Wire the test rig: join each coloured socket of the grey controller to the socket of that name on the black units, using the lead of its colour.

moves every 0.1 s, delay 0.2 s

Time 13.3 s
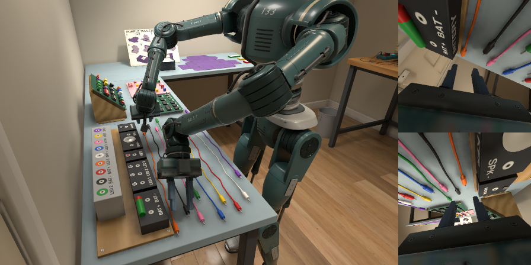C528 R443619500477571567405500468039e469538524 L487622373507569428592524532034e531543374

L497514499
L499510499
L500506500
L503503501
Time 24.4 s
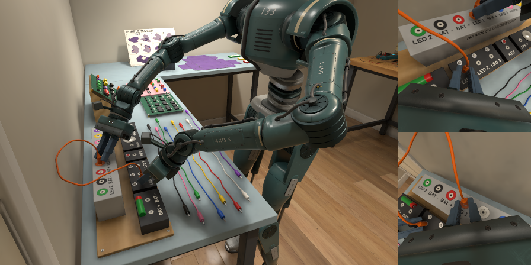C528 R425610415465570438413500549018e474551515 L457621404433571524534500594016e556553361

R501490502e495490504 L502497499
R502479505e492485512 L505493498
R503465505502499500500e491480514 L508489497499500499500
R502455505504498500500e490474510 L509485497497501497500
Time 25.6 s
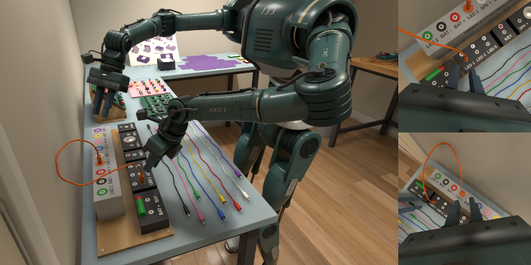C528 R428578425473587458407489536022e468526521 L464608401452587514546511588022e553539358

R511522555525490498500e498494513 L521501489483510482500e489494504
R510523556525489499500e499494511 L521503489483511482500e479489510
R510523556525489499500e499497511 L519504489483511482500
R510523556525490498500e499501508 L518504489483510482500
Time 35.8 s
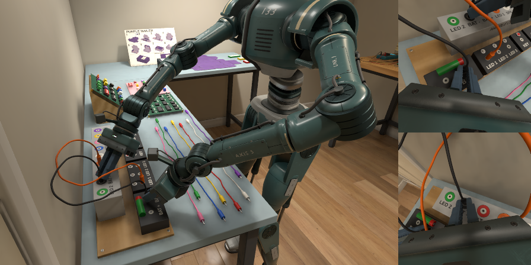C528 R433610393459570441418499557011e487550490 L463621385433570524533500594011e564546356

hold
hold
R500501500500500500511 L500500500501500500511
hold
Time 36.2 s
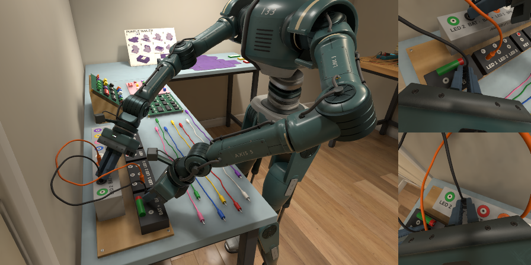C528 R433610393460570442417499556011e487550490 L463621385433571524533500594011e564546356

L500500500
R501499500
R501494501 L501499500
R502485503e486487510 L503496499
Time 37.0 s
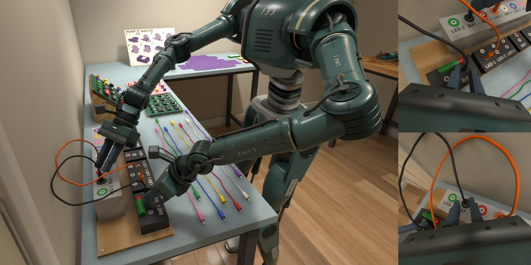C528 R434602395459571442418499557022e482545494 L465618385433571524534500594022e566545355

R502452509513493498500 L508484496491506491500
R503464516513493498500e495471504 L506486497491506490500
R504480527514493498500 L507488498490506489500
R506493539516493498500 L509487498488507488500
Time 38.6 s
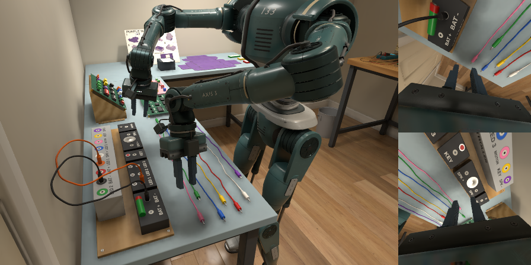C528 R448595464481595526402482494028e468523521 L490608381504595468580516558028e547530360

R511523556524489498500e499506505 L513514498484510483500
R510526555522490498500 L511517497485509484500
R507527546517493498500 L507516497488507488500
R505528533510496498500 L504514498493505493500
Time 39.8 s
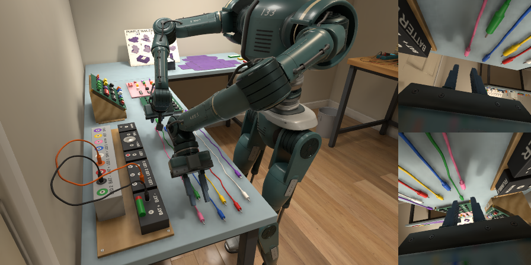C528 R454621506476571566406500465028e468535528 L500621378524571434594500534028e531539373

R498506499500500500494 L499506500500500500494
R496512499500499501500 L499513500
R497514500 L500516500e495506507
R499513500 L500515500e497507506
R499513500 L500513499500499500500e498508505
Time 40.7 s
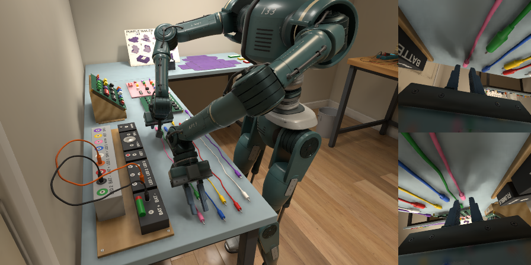C528 R453629506475571566407500464022e469541525 L499630378525571434594500535022e529544376

R500506500 L500506500
R500504500 L500503500
hold
hold
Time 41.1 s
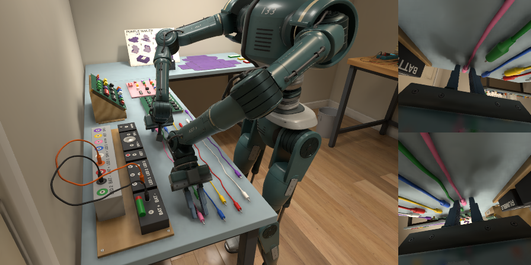C528 R453632506475570567406500465022e470545525 L499633378525571434594500535022e529546377

R500502500499500500478 L500502500500500500478
hold
hold
R499502500
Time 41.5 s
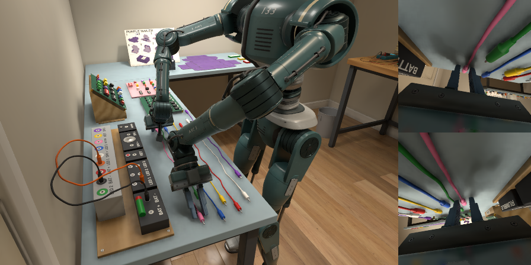C528 R453632506475570566406500465022e470545525 L499633378524570433594501535017e529546377

L502502501501500499500
hold
hold
R499491500 L501491501
R499479499499500500500 L501479501
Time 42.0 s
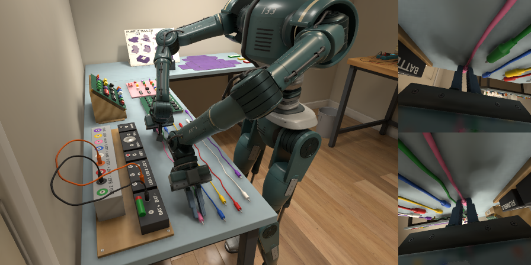C528 R453632506475570566406500465011e470545526 L499633378524570433594501535011e529546377

R500465499496502500500 L499463501503498502500
R501456499492505499500 L500455502505495505500
R500451498486510498500e494465536 L498451502510491509500
R499451498481513498500e497464542 L495451503513488512500
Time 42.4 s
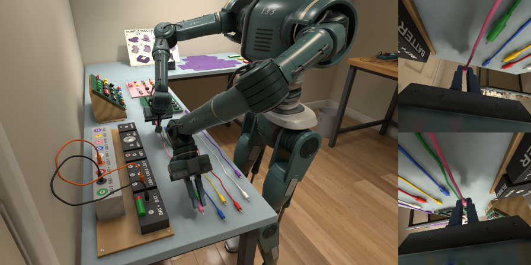C528 R453621505476574563406498466011e468539529 L499622379524573436593501537011e531541374

R496455498478515498500 L489454503515487513500e525473480
R494459497477515498500 L484459504515487513500
R491463496477515498500 L476462507516486514500
R490468496477514498500 L471468510516486515500
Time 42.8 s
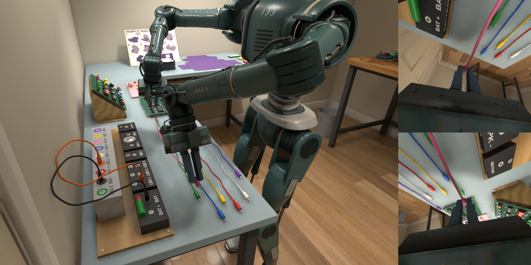C528 R453601504488590543401493486011e467524547 L496601380519588456585508553011e541528363

R487470494477514499500 L465471513515487515500
R486474494477515498500 L461474517515487514500
R484478494477515498500 L456478523515487514500
R482482494477514499500 L452482528515486514500e485499509
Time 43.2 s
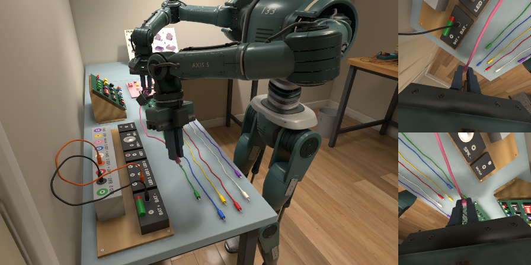C528 R449587502496599511401495510011e472519565 L483587385505598481570510571011e546523360

R482486493477514499500 L449487533516487515500e480501512
R482489493477514498500 L447489537515487515500
R483493494478514498500 L447493541515487514500
R483496494479513499500 L447497543514488514500
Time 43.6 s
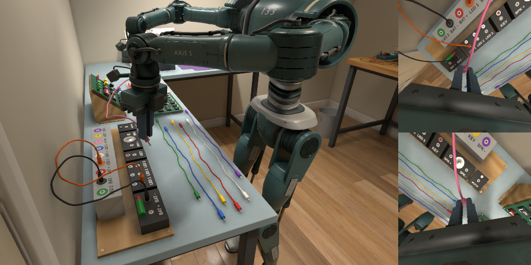C528 R442580499497598481404503529011e478521577 L465580396489599502555505583011e540523364

R483498495480513500500 L448500544513488514500e475510522
R484500496481512501500e511508514 L449501545512489514500
R485501497485508503500 L451501546509492513500
R485500497491504506500 L453502546506496512500
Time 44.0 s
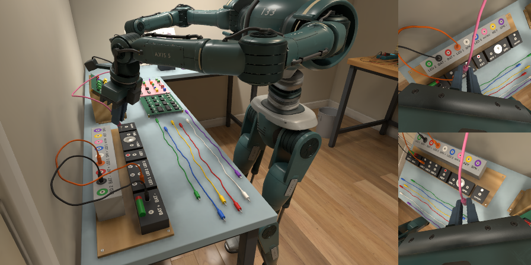C528 R434578496490585449413518546011e483526584 L439578417465591520537494593011e529527373

R486502498496502508500 L454504546502498512500
R486504499498501509500 L457505544500499511500
R490513501499500509500 L467510536499500510500
R493525501499500509500 L477518525498500510500
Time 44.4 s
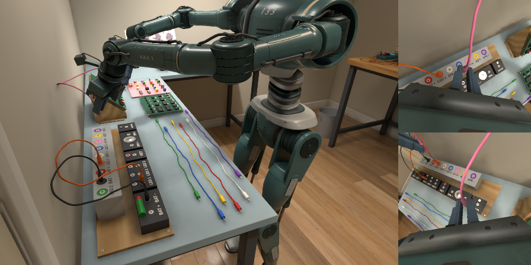C528 R428578495481577440415517549011e486527587 L422578435450583525532491594011e517531388

R496541500500500510500 L487531513498500510500
R498552499500500510500 L494540505499501510500e504521502
R499552500500500507500 L498540501499501508500
R500545501500500504500 L500534500499500504500
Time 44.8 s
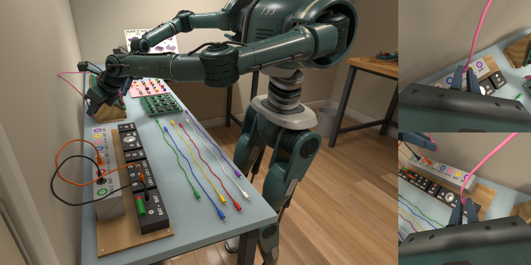C528 R424592495469573439413504549011e486531587 L411588447438574524533497594011e512537400

R501534501e496511492 L501525500
R500524501e497507494 L501518500
R500515500500500500500e498505496 L500511499
R500509500e499502498 L500507500
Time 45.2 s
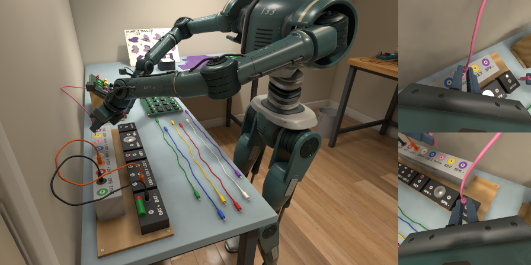C528 R424608495465571439413500549011e485538584 L411600447434571524533500594011e513545402

R500504501 L500503500
R500502500 L501502500
hold
L500500500
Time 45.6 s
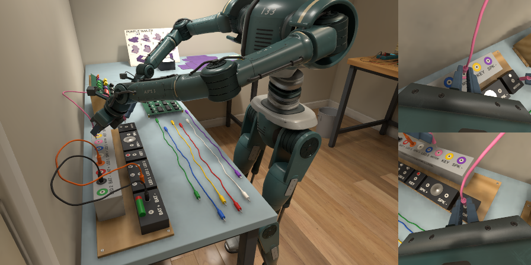C528 R424613495465571439413500549011e484540583 L411603447434571523533500594011e513547403

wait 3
R501503499 L501502502
R502506498 L502504503
R502507498 L501505503
R501507499 L500505502
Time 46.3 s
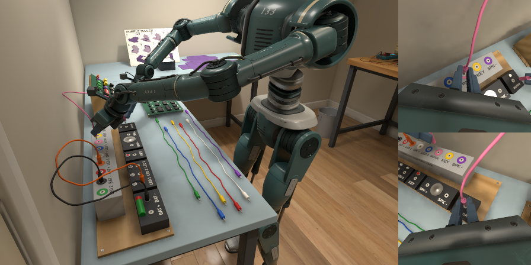C528 R424613495465571439413500549011e484540582 L411604447434571523533500594011e513547403

R500506500 L500505501
R500505501 L501505500
R500504501 L501505500
R500505500 L500506500
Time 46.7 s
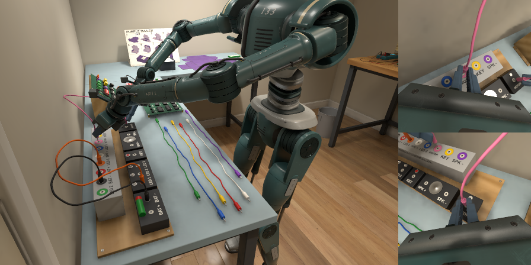C528 R425616495465571439413500549011e483541581 L411606448434571523533500594011e513548404

R500508500 L500508500
R500511500 L500512500
R501515501502500498500 L501518499499500498500
R502518503504499497500 L503524499499500495500
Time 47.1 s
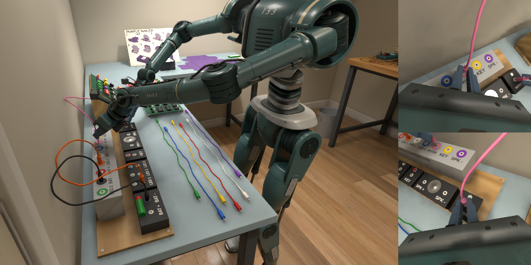C528 R425618495464570438413499549011e483542581 L411607448433570523533500594011e514549404

R503521504504499497500 L503523499499500495500
R503520505504500497500 L504522499499500495500
R503520505 L504522499498500494500
R503519505 L504518499
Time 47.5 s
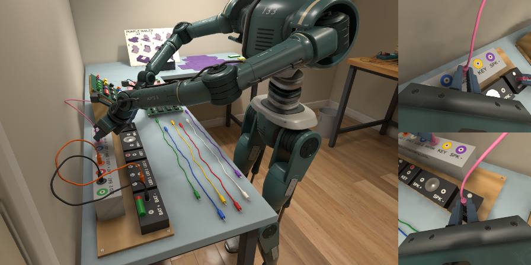C528 R425620495465571439413499549011e483544580 L411609448433571523533500594011e514550406

R502513503503500497500 L502512499499500496500
R501507502502500498500 L501506500500500498500
R500503501501500498500 L500502500500500499500
R500500500500500499500 L499500501500500500500
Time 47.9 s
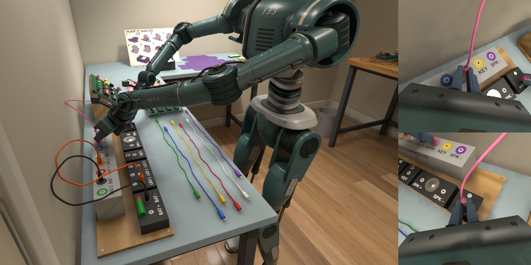C528 R425620495464570439413499549011e483544580 L411610448433571523533500594011e514551406

L499499501
hold
hold
R500500500500500500511 L499499501500500500511
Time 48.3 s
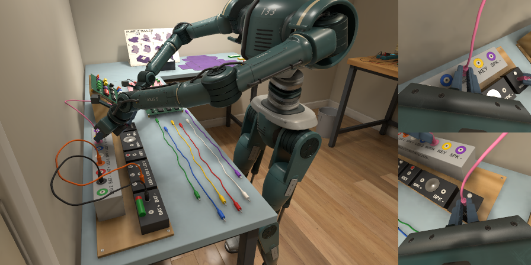C528 R425620495465570438413500549011e483544580 L411610448433571523533500594011e514551405

hold
hold
hold
R501498501 L502495499e500494495
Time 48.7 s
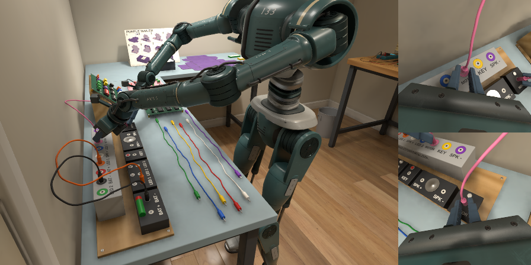C528 R425620495465570438413500549021e483544580 L411610448434571523533500594022e514551405

R502494504 L505485498e500488487
R504488507 L506471497e500483482
R505483509501499500500 L505459497499500499500e501478482
R505479510504498500500 L505450497497502497500e498471486
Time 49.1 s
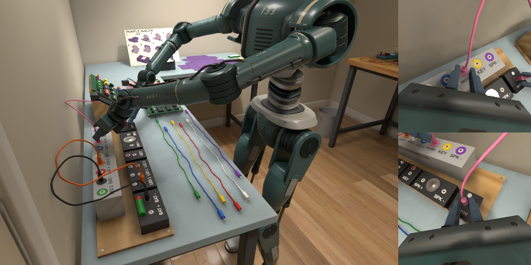C528 R425619496465570438413500549022e484543581 L412607448433571523533500594022e514548403

R505477510509496499500 L506447497494504494500e496465492
R507479509512495499500 L511453494492505491500
R510484508513495499500 L520466490491506490500
R515490507515494498500 L532483484490507489500
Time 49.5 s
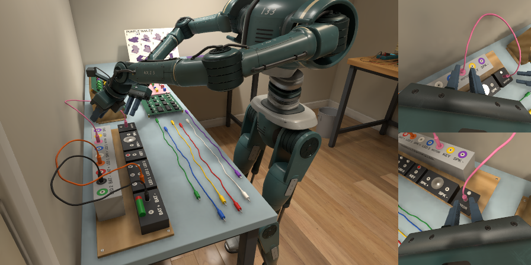C528 R427611500467575442411497546022e486537586 L415587446437575522536503593022e513536396

R521493507518492498500 L544498478488508487500
R526496507520491499506 L553511473486509485506
R529498508522490498500e491488491 L558517471485510483500e514488476
R530500508524490498500 L560520470483510482500
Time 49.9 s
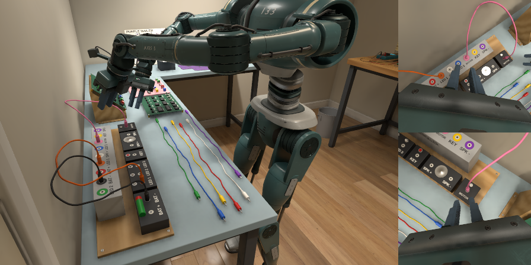C528 R434605503474587458407489536022e486533587 L428578440452587514546511588022e516526389

R530502507524490498500 L561521470483510482500
R531504506524490498500 L561521470483510482500
R532503506524490498500 L561521470483510482500e513494486
R532503506524490498500 L561521470484510482500e511494489
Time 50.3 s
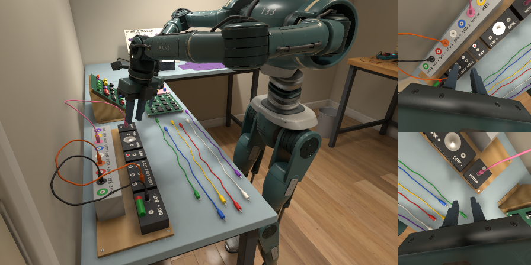C528 R445605507479596483403483519028e482529582 L449584428473596499560518578028e523522380

R531503506524490498500e483497466 L561520470484510482500
R531504506524490498500e483497461 L560520471483511482500e508501492
R532505506523490498500 L560521472483511482500e506507494
R531506506523490498500 L560522471483510482500
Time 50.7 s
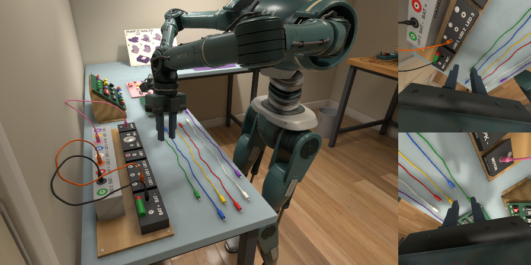C528 R460606510482596519402483495028e474528570 L478594414498597474577518561028e528519374

R529507506523491498500 L558518471484510483500
R527513507523491498500 L557521473485509483500
R523518507521491498500 L555525474485509484500
R516519507516493499500 L545527477488507488500
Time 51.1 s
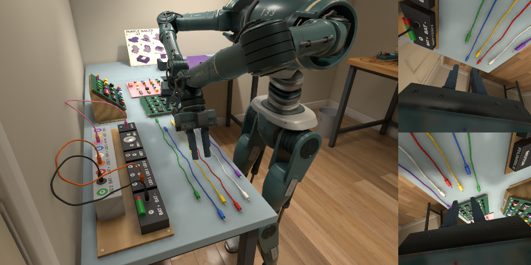C528 R473609512479585549403490476028e468531552 L504603401515585450589510545028e531523371

R509518506509496500500 L531527483494504493500e502515499
R503515504504499500500 L519525488498501497500
R501512503501500499500 L510522493499500499500
R500509502 L504517496
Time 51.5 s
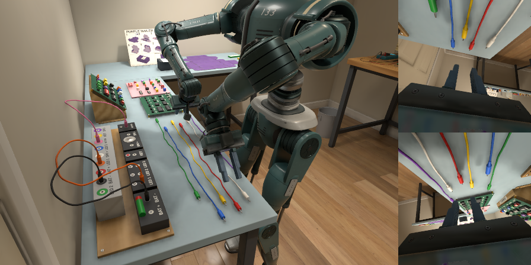C528 R480616515475571566406499465028e468539538 L523614390523572434594501534028e532530370

R499505501 L501510498
R499503500 L500505499
R500501500
hold
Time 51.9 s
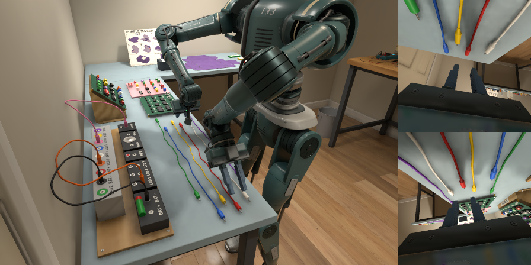C528 R480620516475571566406500465028e468542537 L526621388524571434594500534028e532534371

L500500500
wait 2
R499506499500500500494 L500506500500500500494
R499513499 L500511500
R499516499500499500500 L499514500
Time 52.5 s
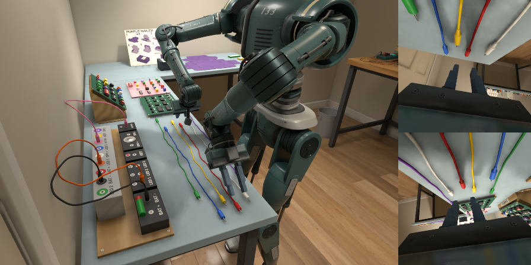C528 R480620516475571566406500465028e468542537 L526622388524571434594500534028e532534371

R499515499 L500514500e501512502
R500513499 L500513500e504514500
R501512500 L500512500e504513500
R500510500 L500510500e502510501
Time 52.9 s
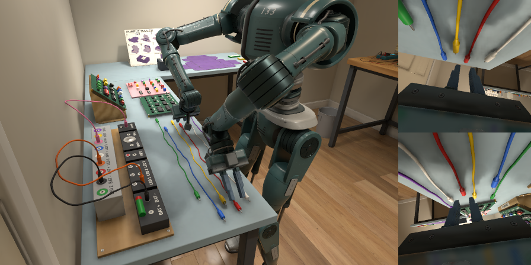C528 R480626516475571566407500464022e469545536 L525627388524571434594500534022e532539372

R500508500 L500508501
R500507500 L500507501
R500506500 L500506500
R500504500
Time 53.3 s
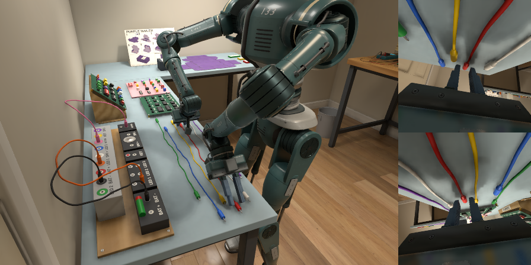C528 R480631515475571566407500464022e470548535 L525632388524571434594500534022e533543372

L500501500
R500501500500500500500
R500501500500500500478 L500500500500500499478
hold
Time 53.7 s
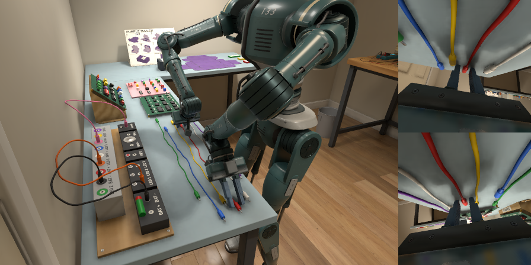C528 R480632515475571566407500464022e470549534 L525633388524571434594500534022e533544373

hold
hold
hold
hold
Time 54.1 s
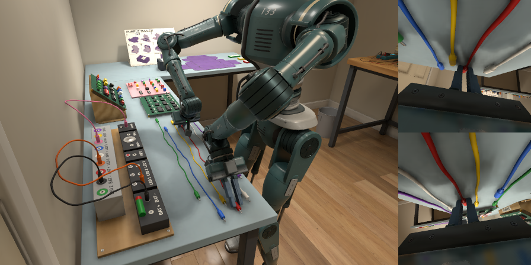C528 R480632515474570566407500464011e470549534 L525633388525571434594500534011e533544373

R499491500 L499490500
R497479499499501500500e495484505 L498478500501499501500
R492466496496503500500e493474511 L495466499503497503500
R487458493492505500500e493468519 L492458498506495505500
R481455490487508500500 L487455497511491509500
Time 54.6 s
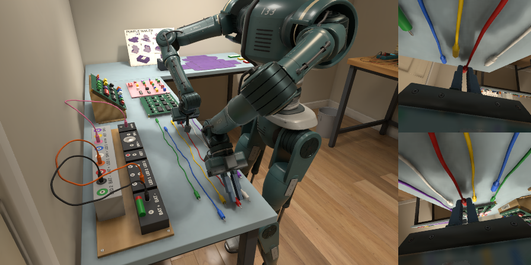C528 R479626515475571565406499465011e469546535 L525627388524572435594500535011e533541371

R476456487482511500500 L484456496516487512500
R472458482480513500500 L482459494518485513500
R470461478480514500500 L479463493518485514500
R468465474479513500500 L475466493517486514500
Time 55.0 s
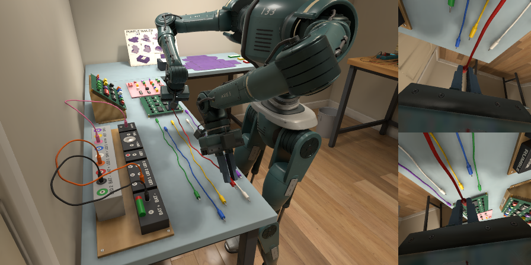C528 R472610511481582553403494476011e468532548 L520610387522584450588505547011e545527361

R466468470479513500500 L473469493517486514500
R466472464479513500500 L472472493518486514500
R468475458479513500500e499491497 L471475492518485514500e525493495
R470478453479513500500 L470478492517485514500
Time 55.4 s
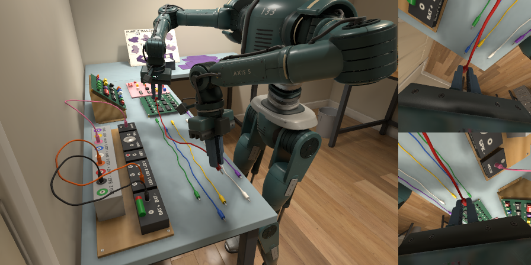C528 R459594500490595528401490499011e470524558 L510594384511597479575506566011e563520354

R471480448479513500500 L469481493517486514500
R473484444479513500500 L469484494518486514500
R476486440480513501500 L470487494518486514500
R480490438480513501500 L471490494517486514500
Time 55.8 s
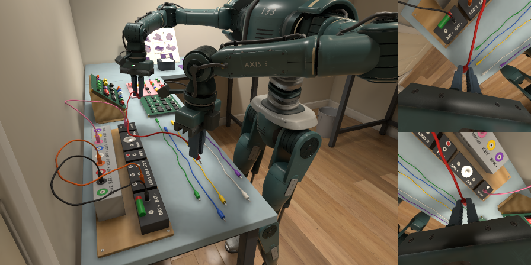C528 R444582477493600495403494524011e468522553 L495583381489599509556498583011e571519352

R483493436480512500500e498508470 L472492494516486513500
R486496436480512500500 L474494496516487513500
R488498435481511501500 L475496496514488514500
R491501435484508504500 L477499495509491513500
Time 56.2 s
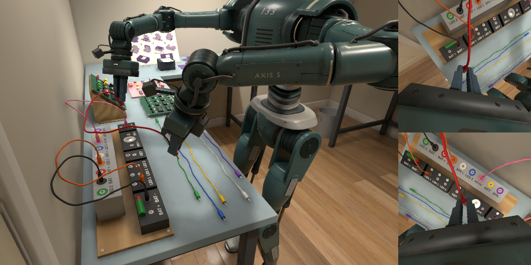C528 R436578454490595471408502540011e467526541 L484579379469591528541487590011e575522351

R492501435487505506500 L478500494503494511500
R495503437490503507500e510506452 L480502494498497510500
R497506442493501508500 L483505494495499509500
R499512455495500509500 L488515495495500508500
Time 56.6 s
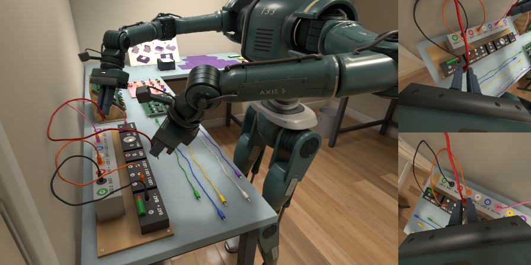C528 R430577426481585451414509549011e468531523 L474578376449579534532480593011e576525351

R500521470495500508500 L492527497495500507500
R500531484494500508500 L496542499494500507500e495511501
R501539494494500508500 L498552499494500507500e493514502
R501538499496499506500 L499552500496500506500e493515502
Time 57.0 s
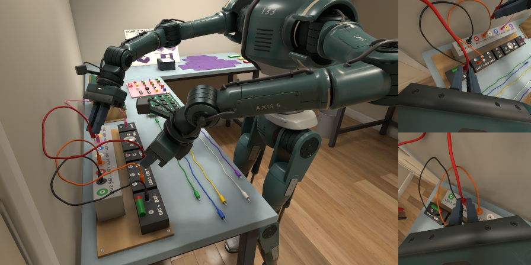C528 R429581406471577443413504550011e473535507 L468584374439574529533491594011e575528351

R501532500498499503500 L501545500498500503500
R501525500 L501533500
R500517500 L500522500
R500511501 L500514500
